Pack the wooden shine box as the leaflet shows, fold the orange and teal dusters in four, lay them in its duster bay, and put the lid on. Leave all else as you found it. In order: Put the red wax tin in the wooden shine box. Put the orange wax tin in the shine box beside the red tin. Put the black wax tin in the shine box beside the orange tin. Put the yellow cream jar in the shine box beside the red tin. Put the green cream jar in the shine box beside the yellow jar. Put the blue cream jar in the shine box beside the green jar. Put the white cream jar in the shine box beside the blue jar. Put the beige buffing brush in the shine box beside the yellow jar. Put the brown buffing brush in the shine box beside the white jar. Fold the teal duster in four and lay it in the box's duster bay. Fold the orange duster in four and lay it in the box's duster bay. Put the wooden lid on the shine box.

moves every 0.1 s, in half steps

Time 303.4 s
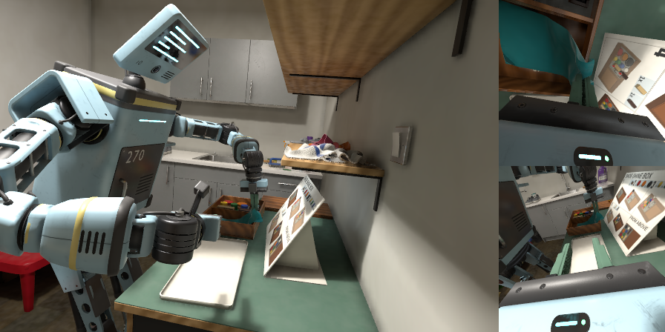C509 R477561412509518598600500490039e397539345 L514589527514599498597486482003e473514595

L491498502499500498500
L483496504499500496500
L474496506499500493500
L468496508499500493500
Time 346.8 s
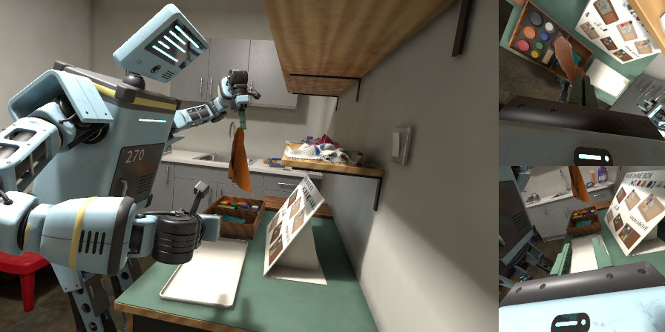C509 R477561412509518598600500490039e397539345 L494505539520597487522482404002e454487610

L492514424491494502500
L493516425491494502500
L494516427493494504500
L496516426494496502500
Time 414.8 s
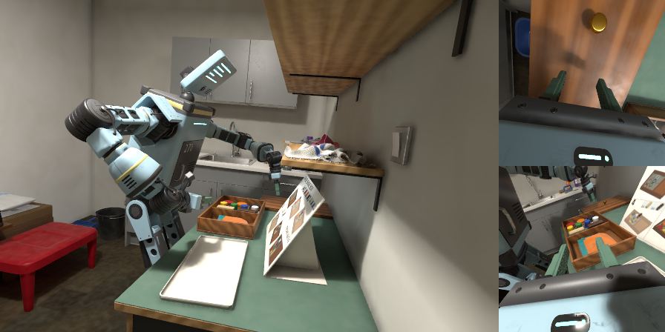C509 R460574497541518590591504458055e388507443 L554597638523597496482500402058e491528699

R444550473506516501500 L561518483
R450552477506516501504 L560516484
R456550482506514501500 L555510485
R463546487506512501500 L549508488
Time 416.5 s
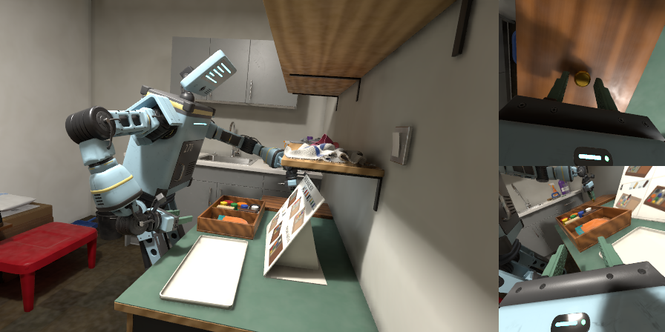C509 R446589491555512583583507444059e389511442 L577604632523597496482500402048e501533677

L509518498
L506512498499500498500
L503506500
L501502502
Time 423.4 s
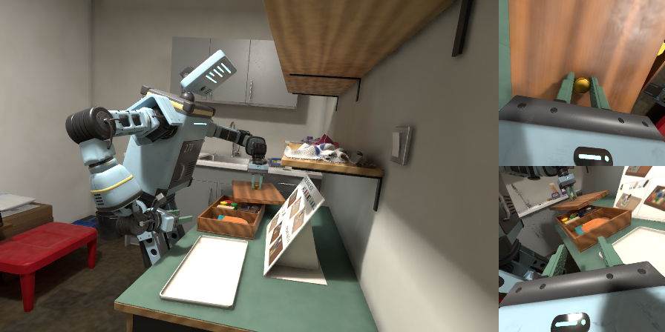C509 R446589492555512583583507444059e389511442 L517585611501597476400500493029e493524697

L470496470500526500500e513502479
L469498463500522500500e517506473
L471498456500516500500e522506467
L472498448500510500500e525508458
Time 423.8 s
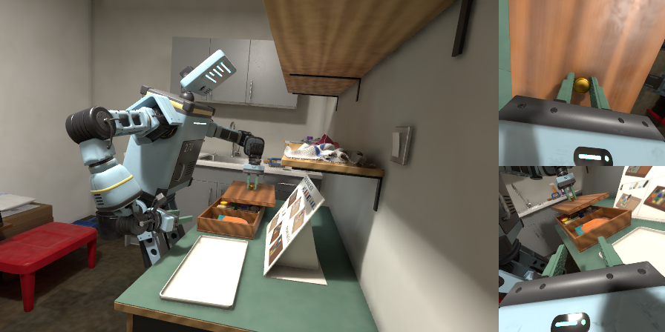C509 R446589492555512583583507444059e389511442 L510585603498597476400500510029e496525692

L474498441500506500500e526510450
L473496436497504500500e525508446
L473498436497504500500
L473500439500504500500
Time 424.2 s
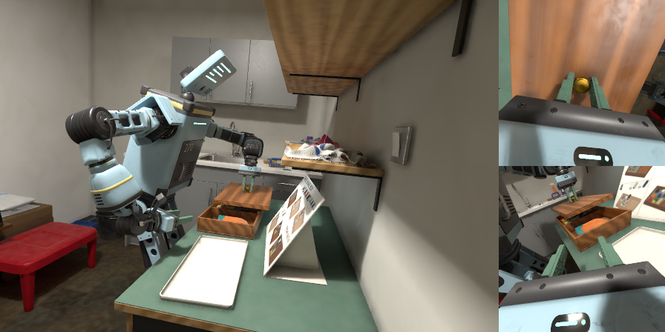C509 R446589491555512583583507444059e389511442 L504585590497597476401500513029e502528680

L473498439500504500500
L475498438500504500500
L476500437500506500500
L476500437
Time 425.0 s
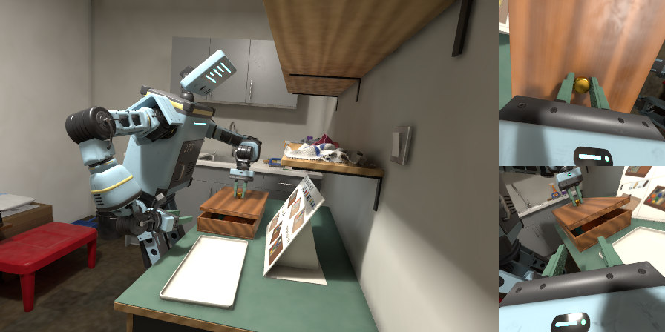C509 R446589491555512583583507444059e389511442 L495587564496597476401500517029e507532654

L494500474
L497500487
hold
hold
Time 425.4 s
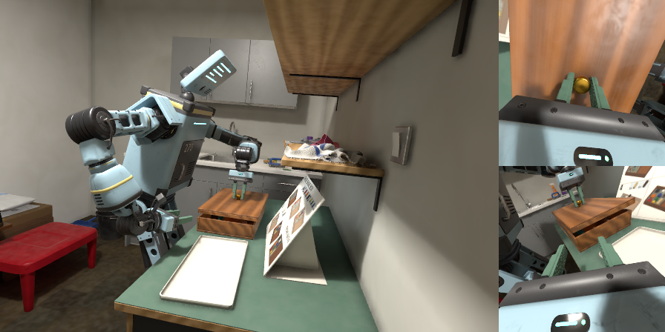C509 R446589491555512583583507444059e389511442 L494588560496597476401500517029e507533650

hold
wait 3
L499498498
L499500498
L496504498
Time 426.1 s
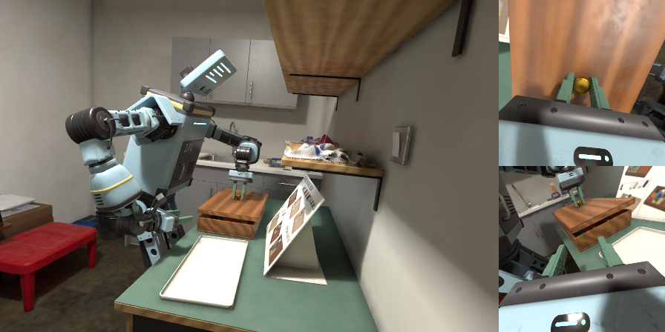C509 R446589491555512583583507444059e389511442 L494588560496597476401500517029e507533650

L496506498499500498500
L496508498
L497506497
L497506497500502500500
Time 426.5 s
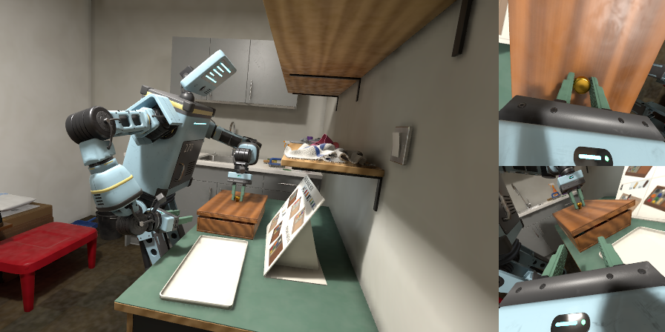C509 R446589492555512583583507444059e389511442 L493590559496597476402501517029e506534649

L496504498
L497504500
L497502500
hold
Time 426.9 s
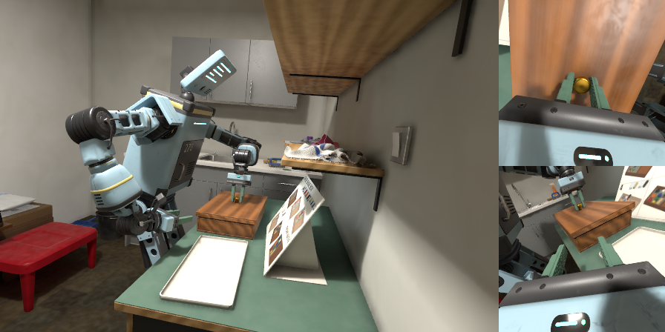C509 R446589491555512583583507444059e389511442 L493591559496597476402501518029e506535649

hold
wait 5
L500498500502500499500
L499498498
L499498498
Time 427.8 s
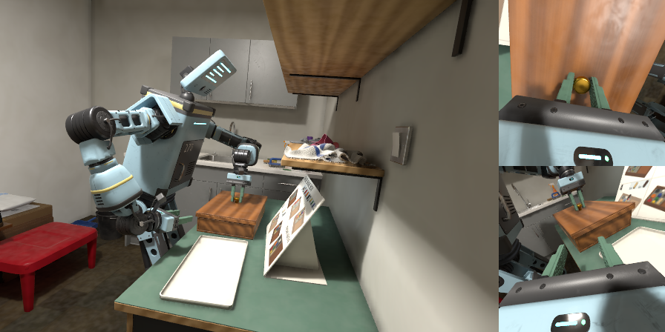C509 R446589491555512583583507444059e389511442 L493591559497597476402501518029e506535648

L500500500
hold
L500502500
hold
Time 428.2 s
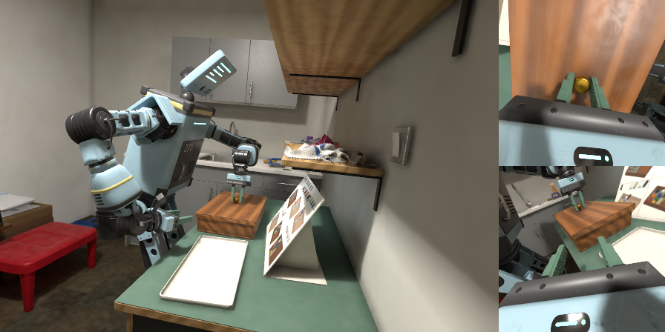C509 R446589491555512583583507444059e389511442 L493592559497597476402501518029e506535648

L500502500
L500502500
L500504500
L500502500500498500500
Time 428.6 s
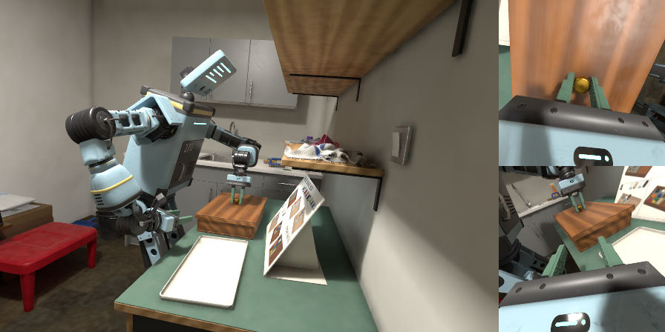C509 R446589491555512583583507444059e389511442 L493593559497597476402501518029e506536648

L500502500
hold
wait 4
L500500500
L500502500
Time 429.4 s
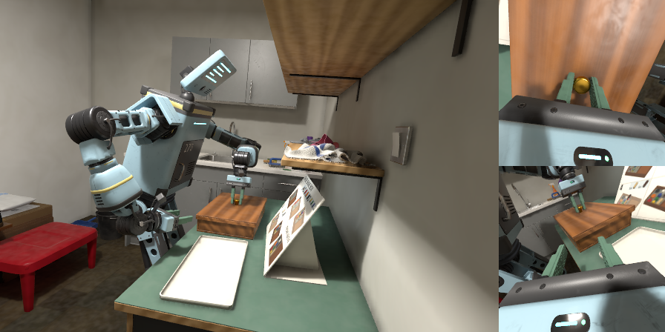C509 R446589491555512583583507444059e389511442 L493594559497597476402501517029e506536648

L500504500
L500504500
L498504501
L498504501
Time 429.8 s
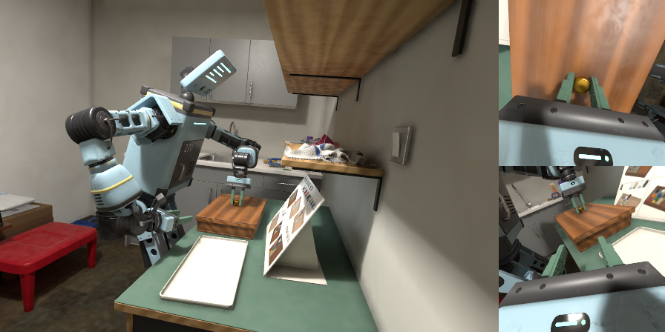C509 R446589491555512583583507444059e389511442 L493595559497597476402501517029e505537648

L500504500
L500504500
L500506500
L500508500
L500512500
hold
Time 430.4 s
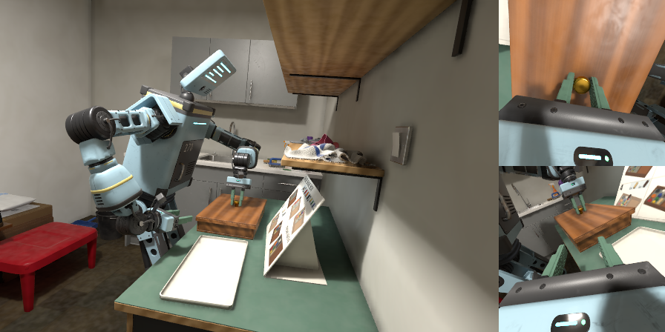C509 R446589492555512583583507444059e389511442 L493595559497597476402501517029e505537648

L500514500
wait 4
L501510502
L501506502e502496499
L500502500e502494499
L500498500e502494499
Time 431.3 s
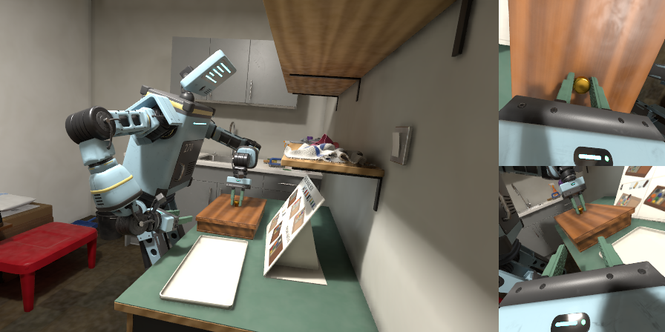C509 R446589491555512583583507444059e389511442 L493595559497597476402501517029e506536648

R500500500 L500494500
L500492500
L500492500
hold
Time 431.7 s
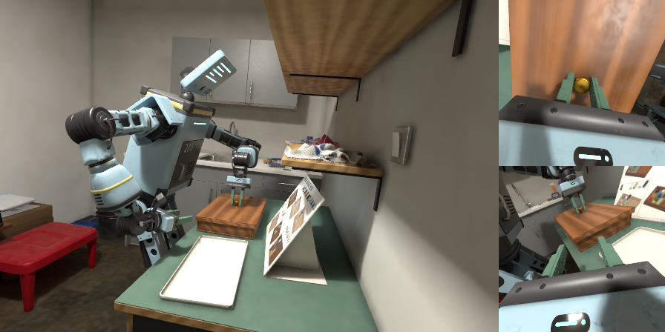C509 R446589491555512583583507444059e389511442 L493595559497597476402501517029e506536648

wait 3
L500500500
L498502501
L498506501
L500506500
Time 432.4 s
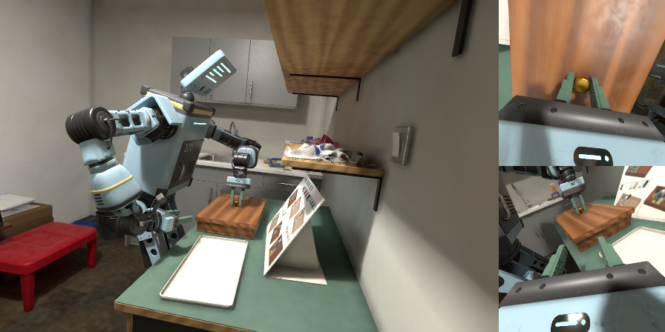C509 R446589491555512583583507444059e389511442 L493596559497597476402501517029e506536648

L500508500
L500512500
L500516500
L500520500
L500524500
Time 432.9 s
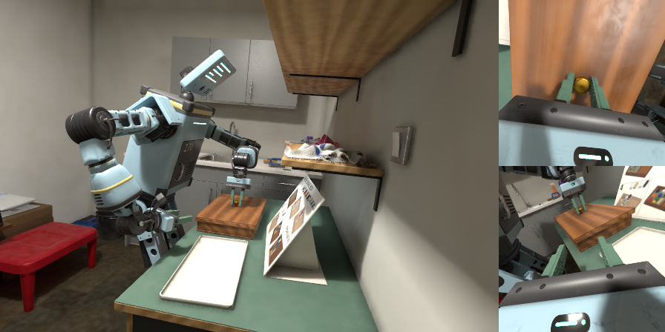C509 R446589492555512583583507444059e389511442 L493595559497597476402501517029e505536648

L501526502
L501528502
L501528502
L501528502503500500500
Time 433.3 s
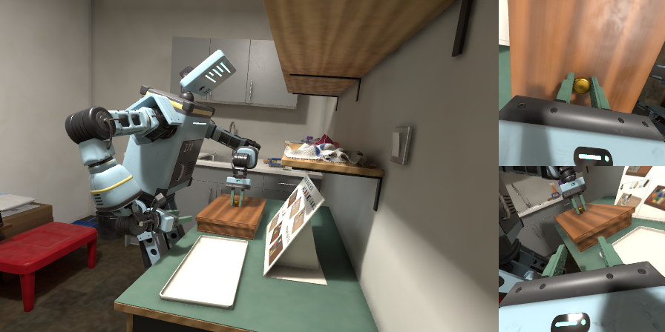C509 R446590492555512583583507444059e389511442 L493596559497597475402501518029e505537648

hold
hold
L501524502
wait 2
L501518502
L501510502
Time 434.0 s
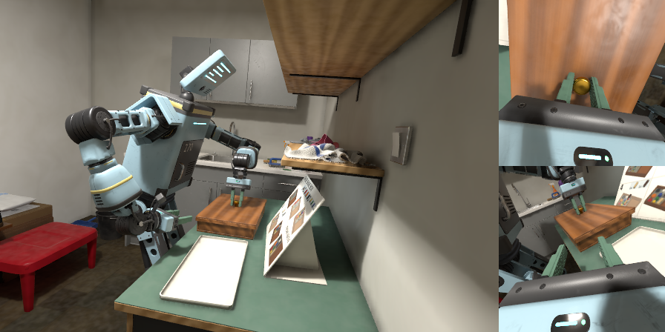C509 R446590492555512583583507444059e389511442 L493596559497597476402501518029e505537648

L501504502
L501502502501500502511
L500500500
L500498500500500500516
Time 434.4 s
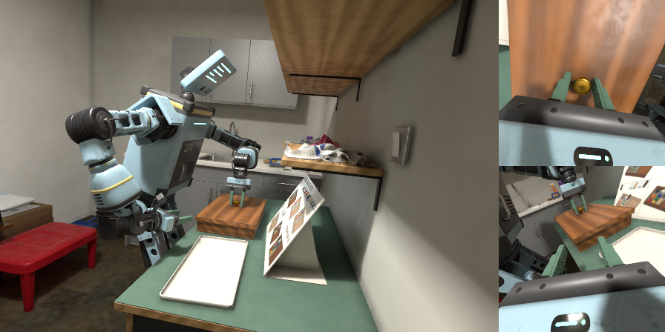C509 R446589491555512583583507444059e389511442 L493596559497597476402501518047e505537648

hold
L500498500500500500508
L500498500
L500498500
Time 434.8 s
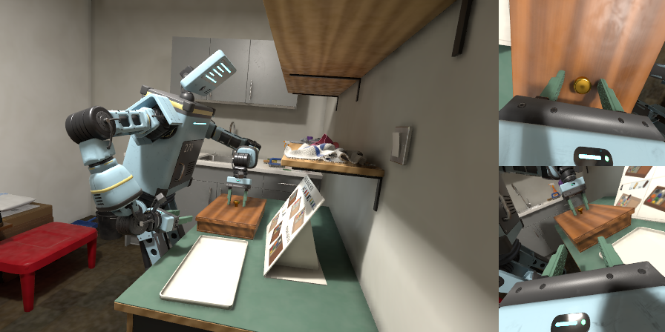C509 R446589491555512583583507444059e388511442 L493595559497597476402501518062e506536648

L498498501
hold
hold
hold
L500484500500500500505
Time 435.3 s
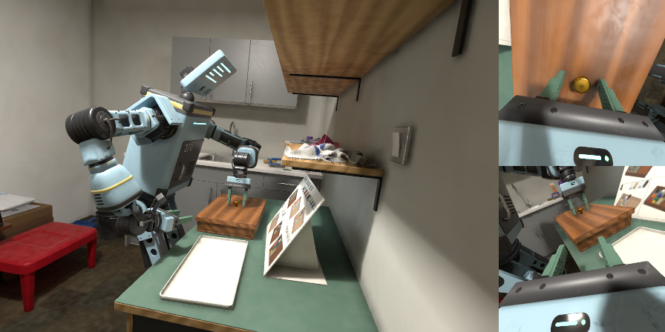C509 R446589491555512583583507444059e389511442 L493595559497597476402501518062e506536648

L500462500500500500515
L500438503
L499422508500500500510
L499418524
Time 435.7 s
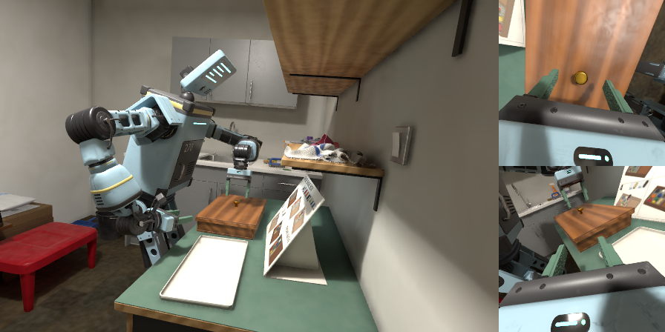C509 R446589491555512583583507444059e389511442 L493583560497597476402502518087e507530649

L499424540501500502507
L497430549
L496432555500500500508
L497434557
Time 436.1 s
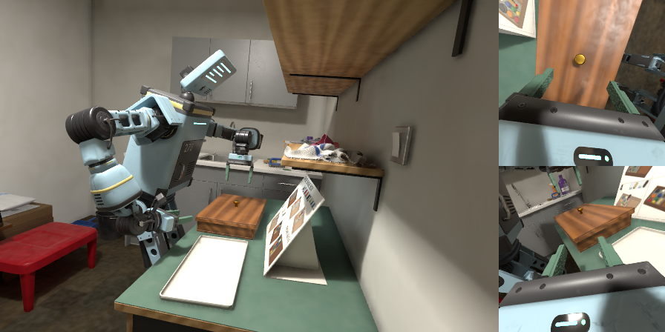C509 R446589491555512583583507444059e389511442 L492567570497597476402502518102e509522658

L497436557501500502505
L497442549
L497450544501500502503
L497462534e494472531
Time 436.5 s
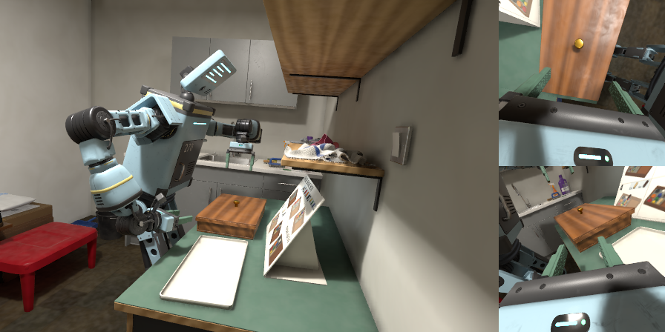C509 R446589491555512583583507444059e389511442 L491554581497597476402501518110e508515669

L499474524
L499486511
hold
hold
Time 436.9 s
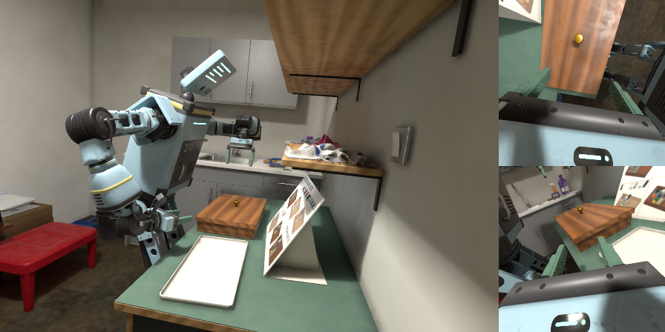C509 R446589492555512583583507444059e389511442 L491551584497597476402501518110e507512672

hold
hold
hold
hold
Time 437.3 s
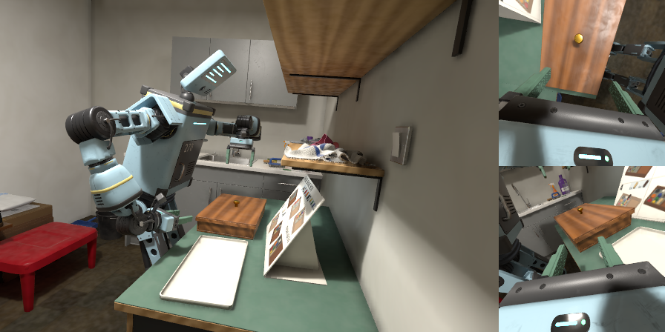C509 R446589492555512583583507444059e389511442 L491551584497597477402501518110e507512671

hold
hold
hold
hold
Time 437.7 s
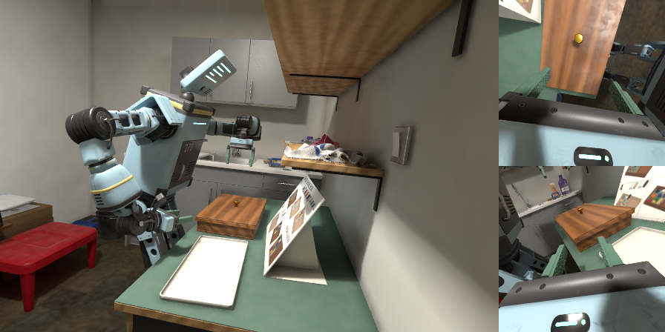C509 R446589491555512583583507444059e389511442 L491551584497597477402501518110e507512671

done
